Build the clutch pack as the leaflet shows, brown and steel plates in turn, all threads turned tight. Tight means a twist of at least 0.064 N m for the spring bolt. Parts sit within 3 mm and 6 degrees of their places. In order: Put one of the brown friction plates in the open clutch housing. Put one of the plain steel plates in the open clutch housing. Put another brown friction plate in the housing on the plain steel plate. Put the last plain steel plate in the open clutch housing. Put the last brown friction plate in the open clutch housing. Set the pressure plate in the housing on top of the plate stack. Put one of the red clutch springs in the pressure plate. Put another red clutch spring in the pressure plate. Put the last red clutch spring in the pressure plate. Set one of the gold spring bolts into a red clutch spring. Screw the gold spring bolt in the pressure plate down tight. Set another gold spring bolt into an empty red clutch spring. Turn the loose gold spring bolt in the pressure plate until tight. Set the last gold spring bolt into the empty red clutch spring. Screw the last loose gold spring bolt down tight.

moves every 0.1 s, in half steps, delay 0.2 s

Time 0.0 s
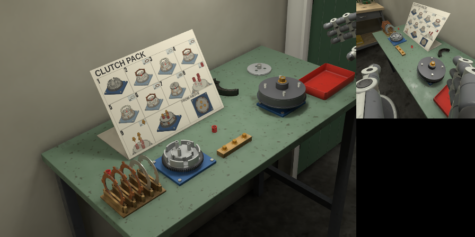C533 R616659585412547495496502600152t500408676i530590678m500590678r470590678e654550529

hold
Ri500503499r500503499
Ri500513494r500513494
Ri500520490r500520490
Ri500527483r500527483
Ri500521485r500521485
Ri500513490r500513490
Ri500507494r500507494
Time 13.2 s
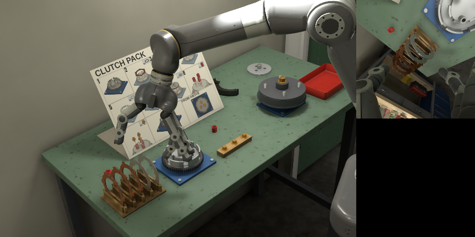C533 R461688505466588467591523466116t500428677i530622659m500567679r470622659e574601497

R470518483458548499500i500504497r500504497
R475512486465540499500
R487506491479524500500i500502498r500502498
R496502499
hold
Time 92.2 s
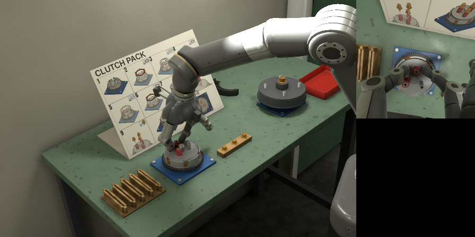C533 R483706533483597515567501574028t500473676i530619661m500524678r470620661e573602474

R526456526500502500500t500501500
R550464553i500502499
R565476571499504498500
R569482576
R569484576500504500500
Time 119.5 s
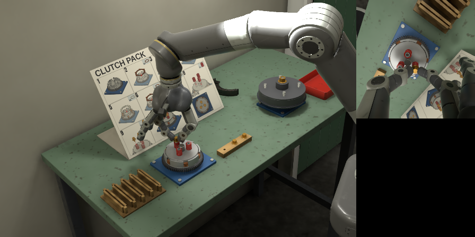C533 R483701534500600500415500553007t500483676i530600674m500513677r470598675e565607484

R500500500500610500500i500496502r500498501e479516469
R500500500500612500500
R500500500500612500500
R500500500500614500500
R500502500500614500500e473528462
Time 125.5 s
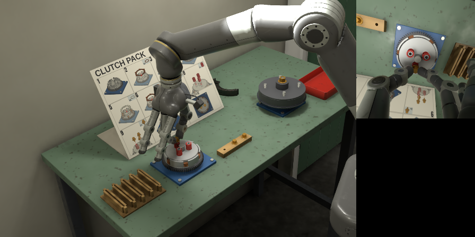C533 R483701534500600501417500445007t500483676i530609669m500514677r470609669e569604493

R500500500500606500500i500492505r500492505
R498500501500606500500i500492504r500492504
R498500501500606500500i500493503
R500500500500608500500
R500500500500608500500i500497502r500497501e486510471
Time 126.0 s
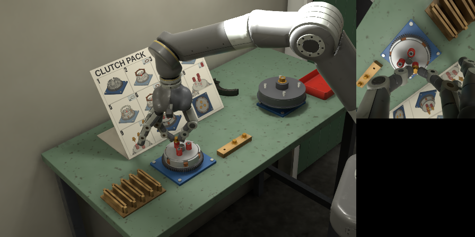C533 R483701534500600500409500542007t500483676i530597675m500514677r470598675e566606487

R498500501500608500500
R498500501500608500500
R500500500500610500500
R500500500500612500500
R500500500500614500500e477522461
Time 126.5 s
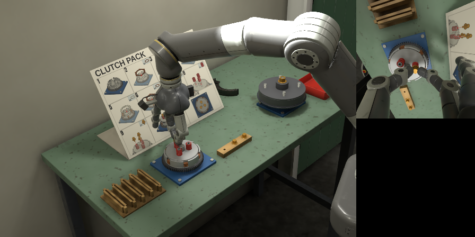C533 R483701534501600500480500598007t500483676i530595677m500514677r470595676e562609480

R501500502500614500500
R501500502500614500500
R501500502500614500500
R500502500500614500500
R500502500500612500500e468544459
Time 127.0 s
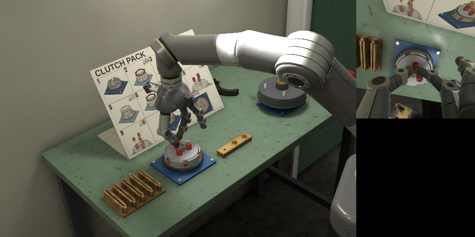C533 R483701534500600499578500563007t500483676i530595677m500514677r470595676e556616469

R501500502500612500500
R501500502499582498500
R501500502500536500500
R501500502500508500500
hold
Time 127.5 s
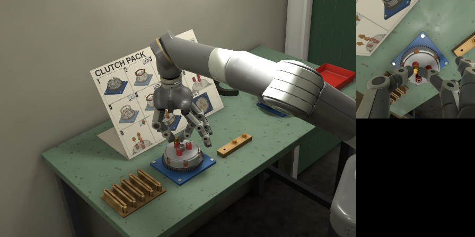C533 R483701534500600499599500486007t500484676i530595677m500514677r470595676e550625461

Rm500488496
R502500501500496500500t500505498m500494498
R502500501500494500500t500499500m500501500
R502500501500484500500t500498500m500502500
R501500502500472500500t500497500m500503500
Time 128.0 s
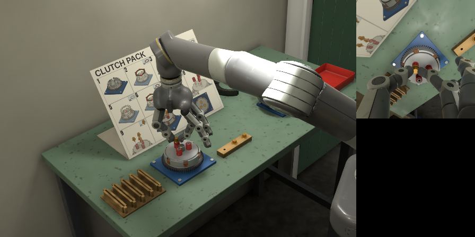C533 R483701534500600500600500490009t500482676i530595677m500515677r470595676e550625461

R501500502500444500500t500497500m500503500
R500500500500412500500m500502500
R500500500500392500500
R501500502501388502500t500499500i500510495r500510495
R498498501500388500500i500515491m500501500r500515492
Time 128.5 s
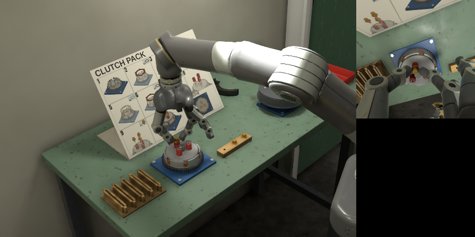C533 R483701534501600500586500551015t500479676i530595677m500518677r470595676e555617468

R500498500500386500500i500515491r500515492e522474535
R498500501500386500500i500512492r500512492
R500500500498388501500i500512492r500511492
R500498500498388501500i500511492r500511492
R500498500500390500500i500508494m500501501r500509493
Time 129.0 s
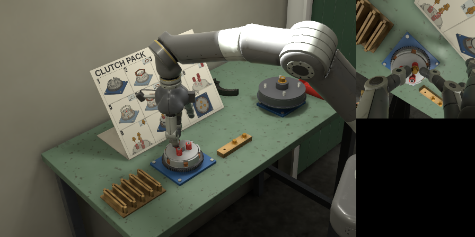C533 R483701534501600500495500600017t500479676i530615665m500519677r470615665e561610478

R498500499500392500500i500504496
R498500499500394500500e512490522
R500500500500394500500i500502498r500504496
R501500498500392500500
R500500500500392500500
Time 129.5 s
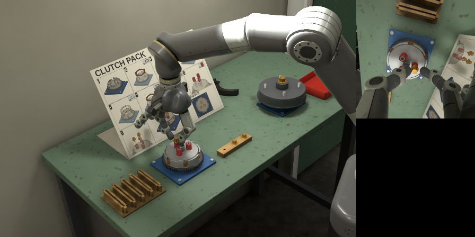C533 R483701534500600501411500546018t500478676i530624658m500520678r470621660e565606486

R500500500500396500500
R499498498500398500500
R501500498500398500500e509496516
R502500499500398500500
R500500500500396500500
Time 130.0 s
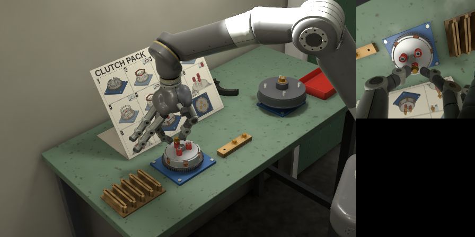C533 R483701534500600501414500450018t500478676i530624657m500520678r470622660e569604493

R501498502500396500500
R500500500500398500500
R502500499500398500500
R502500499499398498500e504500513
R502500501500398500500
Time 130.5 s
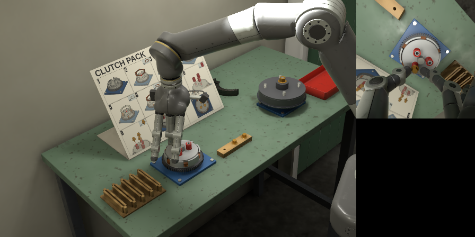C533 R483701534499600500495500400018t500478676i530624657m500520678r470622660e571603498

R500500500500414500500
R501498502500454500500
hold
R500500500500500500500
hold
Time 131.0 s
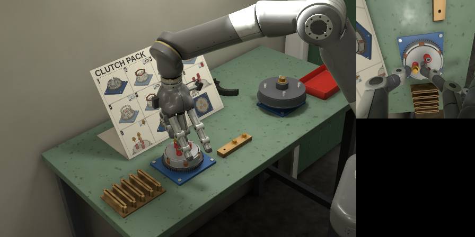C533 R483701534500600500552500415018t500478676i530624657m500520678r470622660e572603501

R500500500500502500500t500506500m500494500r500503497
R500500500500506500500
R500500500500512500500t500506500m500494500
R500500500500524500500t500502499m500498499
R499500498500544500500t500505498i500498502m500492497r500502498
R499502498500572500500t500506497i500493506m500491496r500499500
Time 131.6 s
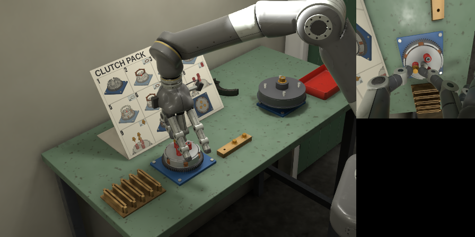C533 R483701534499600500546500411010t500482677i530624657m500516679r470621660e572603501

R500502500500594500500t500507497i500493506m500491496r500498501
R500500500500602500500t500508497i500492506m500490496r500498502
R500500500500604500500i500492506m500489496r500499501e489504476
R500500500500604500500t500509497i500492506m500488496r500499501
R499500498500604500500t500510496i500492505m500487495r500498502
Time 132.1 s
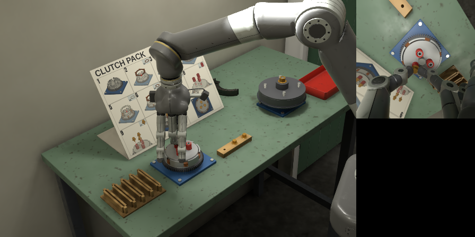C533 R483701534500600500460500408008t500483676i530615665m500514678r470614666e570604496

R500500500500602500500t500511496i500492505m500486495r500496502
R500500500500602500500i500493504m500486494r500496502
R500500500500604500500i500492504r500494504
R500500500500606500500i500493504r500492505e484508473
R498500501500606500500i500493503r500492505
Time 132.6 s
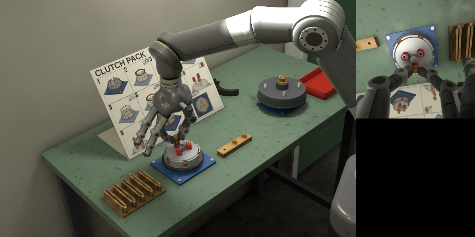C533 R483701534500600500404500474007t500483676i530604672m500513678r470609669e568605491

R498500501500608500500
R500500500500608500500i500496502r500497501
R500500500500608500500
R500500500500608500500r500498501e481514470
R500502500500608500500r500496502
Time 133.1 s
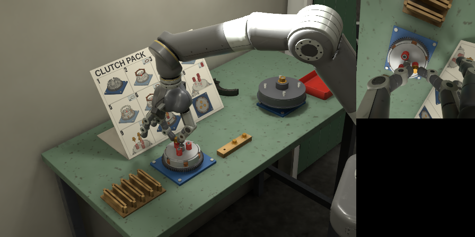C533 R483701534500600500428500569007t500483676i530596676m500513678r470600674e564607484

R500502500500608500500
R500500500500610500500
R501502502500612500500
R501502502500612500500e475526461
R501500502500612500500
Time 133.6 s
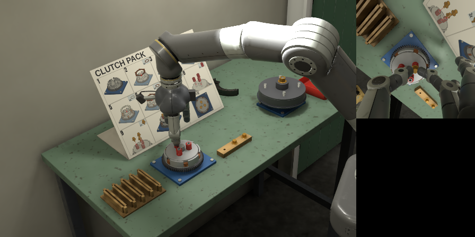C533 R483701534500600500524500597007t500483676i530595677m500513678r470596676e560611475

R500502500500614500500
R500502500500614500500
R501502502500614500500
R500502500500602500500e470544465
R501500502500560500500
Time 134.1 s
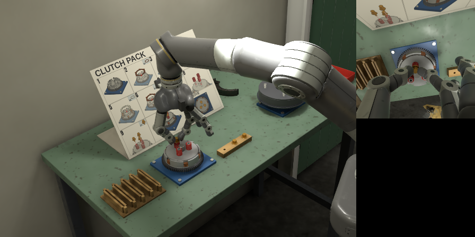C533 R483701534500600500599500513007t500483676i530595677m500514678r470596676e552621464

hold
hold
Rm500487495r500498500
R501500502500496500500t500505498m500494498r500499500
R501500502500490500500t500499500m500501500r500501500
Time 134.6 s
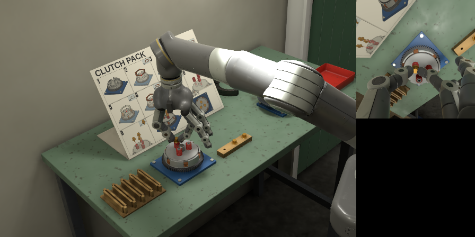C533 R483701534500600500599500486007t500483676i530595677m500514678r470596676e550624461

R501500502500478500500t500498500m500502500
R502502501500464500500t500497500m500502500
R502502501500432500500t500496500m500503500
R500500500500402500500m500503500
R500498500498388501500t500497500
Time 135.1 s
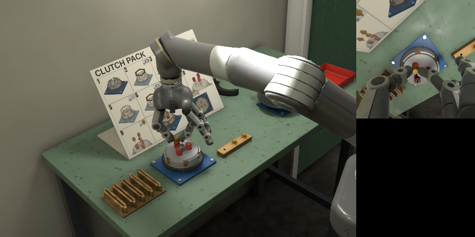C533 R484702534500600500600500510012t500480676i530595677m500516678r470597676e552620465

R498498501498386501500i500504498r500503498
R498500501500386500500t500500499i500516491m500501500r500515491e522474535
R500500500500388500500i500520488r500517490
R500500500500388500500i500516490r500516490
R499498502501388502500i500514490r500514489
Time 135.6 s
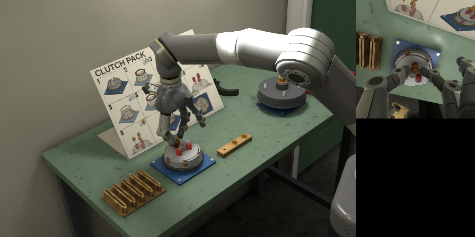C533 R483702534501600500539500592018t500478676i530604672m500519678r470605671e559612475

R500500500500388500500i500511492r500511491
R499500498500390500500e513488525
R499500498498392501500i500503497
R500500500500394500500
R500498500500394500500i500503497r500501499
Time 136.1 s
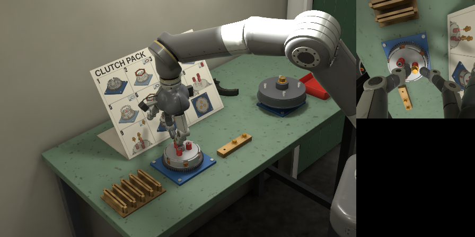C533 R483702534500600500439500579018t500478676i530623659m500519678r470623658e564607484

R499498498500392500500i500503497
R500500500500394500500
R500500500500396500500
R502500499500398500500i500503497e507496517
R502500499500398500500
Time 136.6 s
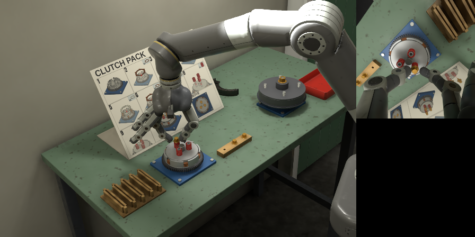C533 R483701534500600501402500479018t500478676i530620661m500519678r470625657e568605491

R500500500500398500500i500503497
R500500500500398500500i500503497
R500500500500398500500i500503497
R502500499500396500500i500506494
R502500499500396500500
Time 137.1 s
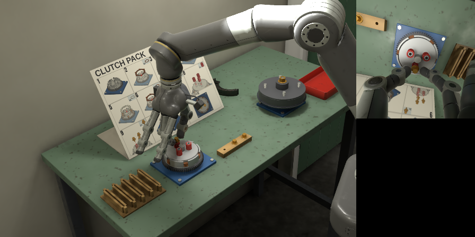C533 R483702534499600500463500407018t500478676i530618663m500519678r470625657e570604497

R502500499500398500500
R500498500500400500500e503500512
R500498500500428500500
R499500498500470500500
hold
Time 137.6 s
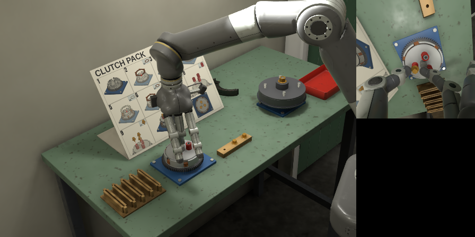C533 R483701534499600500546500411018t500478676i530619662m500519678r470625657e572603501

hold
R501500502500506500500t500504500m500495500
R500500500500510500500
R500500500500520500500t500504500m500495500
R500500500500536500500t500504500m500495500
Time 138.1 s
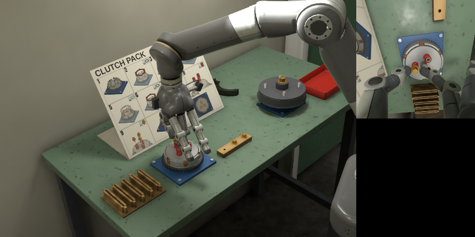C533 R483702534499600500550500413014t500480676i530619662m500517678r470625657e572603501

R500500500500564500500t500504499i500505495m500493497r500499501
R500500500500590500500t500504498i500504497m500492496r500496503
R498500501500602500500t500506498i500503498m500491496r500495505
R498500501500604500500t500507498i500502499m500491497r500494505
R500500500500604500500i500499500m500490497r500494505
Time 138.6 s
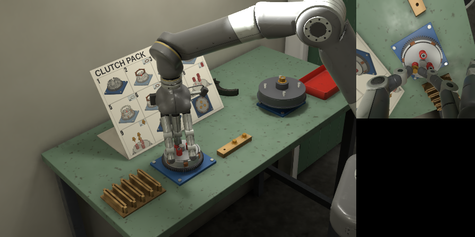C533 R483701534500600500495500400008t500482676i530619662m500514678r470622659e571603498

R500500500500604500500t500508497m500489496r500498502e489504476
R500500500500604500500i500499501m500488495
R500502500500602500500t500509496i500502499m500486494r500504497
R500500500500602500500
R500500500500604500500t500511496i500500499m500485494r500500499
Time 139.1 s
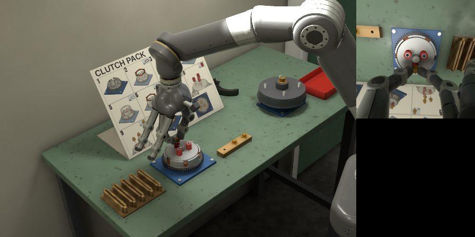C533 R483701534500600500413500450007t500482676i530616665m500513678r470616664e568604492

R500500500500604500500t500511495i500499501m500484493r500499500e485508475
R500500500500606500500t500512495i500496503m500483493r500498501
R500500500500606500500t500513494i500494504m500482492r500493505
R500500500500608500500t500514494i500497502m500481492r500492505
R500502500499608498500i500497502m500480491r500493504
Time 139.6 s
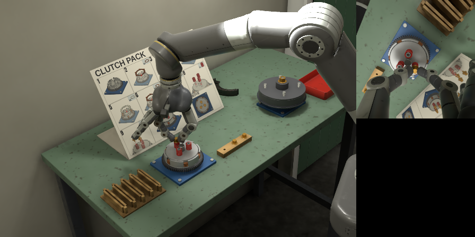C533 R483701534500600500412500547007t500483676i530615665m500513677r470615664e566606486

R500502500499608498500t500515493i500496503r500496503e479516469
R500502500500608500500
R500502500500610500500t500517492m500480491r500497502
R500502500500612500500
R500502500500612500500t500518492m500478490e477524463
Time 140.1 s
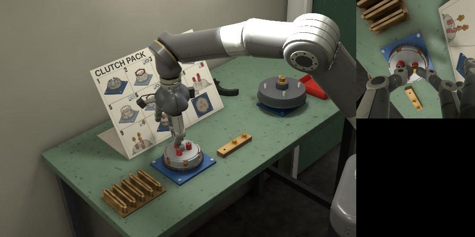C533 R483701534500600500495500600004t500483675i530609670m500511677r470607670e561610478

R502502499500614500500t500519491i500499500m500476489r500497501
R502502499498614501500
R500502500498612501500t500521490i500498501m500474487r500497501
R500502500500580500500i500495503m500472486r500498501
R501504498499534498500t500522490i500494503m500470484r500498502
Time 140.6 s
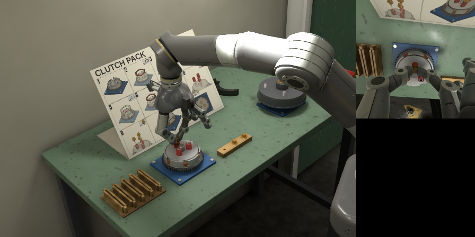C533 R483701534500600500591500542006t500483675i530607670m500513678r470601673e555617468

R502504493t500521490m500469483r500497502
Ri500496502m500468482
Rt500520491i500496502m500470484r500497501
Rt500509496i500499501m500486494r500501500
Rt500499500i500502499m500500501r500502499
R502502493t500498500m500501500
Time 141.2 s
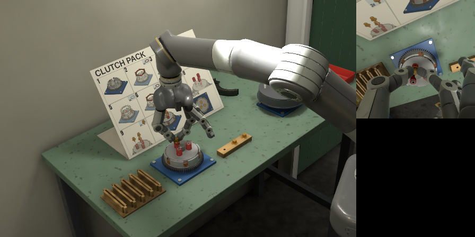C533 R483701535500600500596500527006t500484675i530599675m500513678r470599675e553619467

Rt500497500m500502500
Rt500497500m500503499
Rt500495500i500509495m500506499r500510495
Rt500495500i500516490m500506499r500516490
Rt500498501i500516489m500504500r500516489
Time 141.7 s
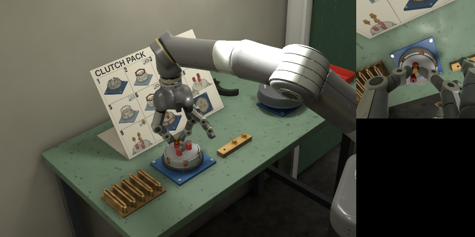C533 R483701534500600500596500528015t500479675i530603672m500518678r470602673e554619466

Ri500513490m500501500r500513490
Ri500509493r500510492
Ri500506495r500507495
Rr500504497
hold
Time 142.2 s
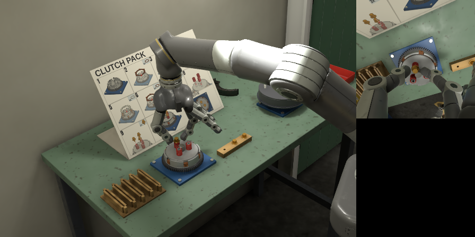C533 R483701534500600499596500528021t500477676i530623658m500521678r470624658e554619466

Ri500503497
Rt500499500i500505496
R502486501500498500500
R505468503501492502500i500502498e511490501
R525464508501466502500
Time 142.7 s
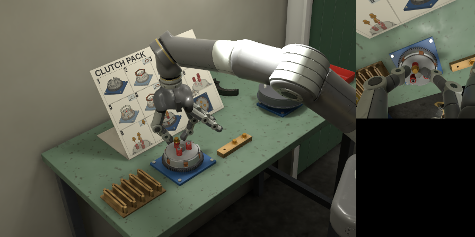C533 R484699534500600499596500529021t500477676i530625657m500521678r470624657e554618467

R554472514502430501500
R570490520504412501500
R577508522504406501500
R574522521504406499500
R574528521504406499500
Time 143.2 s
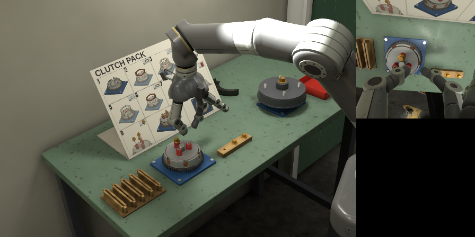C533 R500696539498600502553499585022t500476676i530624657m500521678r470624657e570605472

R575530523506406498500
R574532521508406498500
R572534520508408498500
R570534520506410498500
R559528517505424496500
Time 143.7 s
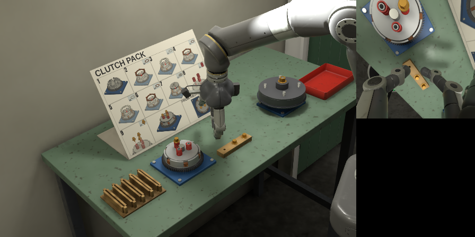C533 R518705544496600505474494596022t500476676i530624657m500521678r470624657e589594483

R543520513505444496500
R524512506503468497500
hold
hold
R500500500500500500500
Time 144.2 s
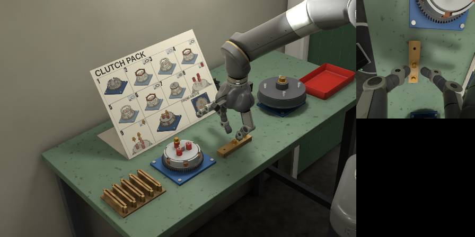C533 R528709547495600506435492575022t500476676i530624657m500521678r470624657e597592488

hold
hold
R498510501
R500526500
R500534500e471508492
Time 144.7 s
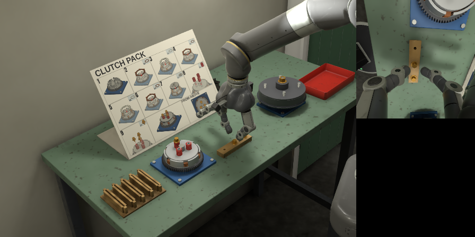C533 R528710547495600506434492575022t500476676i530624657m500521678r470624657e596592488

R500532500
R500520500
hold
hold
R500502500
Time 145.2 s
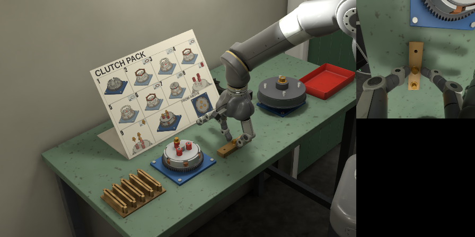C533 R528717547495600506435492575022t500476676i530624657m500521678r470624657e591594486

Rt500501500
Rm500496501
hold
Rm500495500
Rm500494500
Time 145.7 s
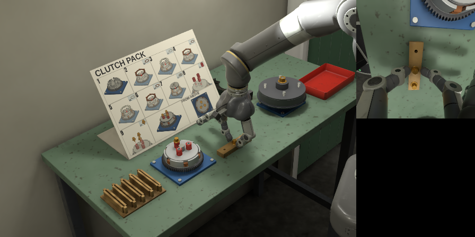C533 R528717547495600506435492575018t500477676i530624657m500518679r470624657e591594486

Rt500503499m500495498
Rt500506498i500495504m500492497r500497502
Ri500493506r500495505
Ri500492506r500493506
Rt500505499i500492506m500492497r500492506
Rt500505499i500492506m500491497r500492506
Rt500505498i500492505m500490496r500492506
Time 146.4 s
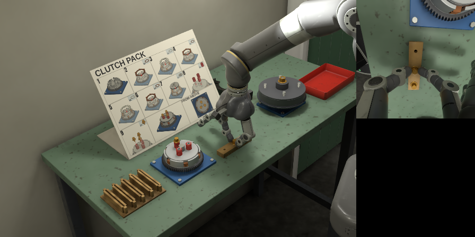C533 R528717547495600506435492575012t500480675i530617663m500515678r470618662e591594486

R500496500t500505498i500492505r500492505
R500486500i500492505m500490496r500492505
R497474497500496500500t500504499i500492505m500489496
R490466494500488500500i500492505m500491496r500494504
R469458484499466498500t500505499i500494503r500494503
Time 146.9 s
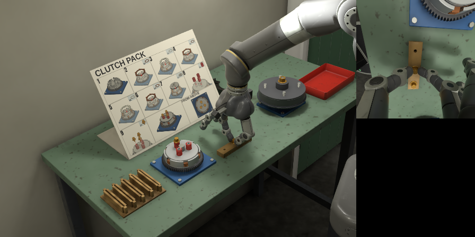C533 R527714547495600506434492574007t500482674i530603672m500513677r470605671e594593487

R444446470499442496500m500491497r500496502
R425440461499426496500
R418442458498420499500t500506498i500498501r500497501
R413452456498418499500
R408460453498418501500
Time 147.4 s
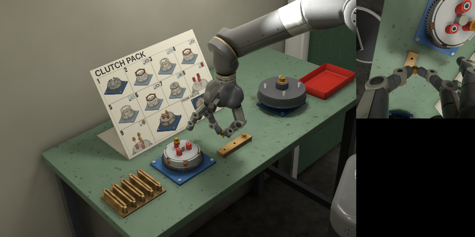C533 R514701540495600503407494536007t500482675i530597675m500513677r470600674e592593486

R408480453499418502500t500506498i500498500r500497501
R411500454499420502500e438526494
R427514462499434502500e445526495
R449522473499454502500
R476516488499476502500
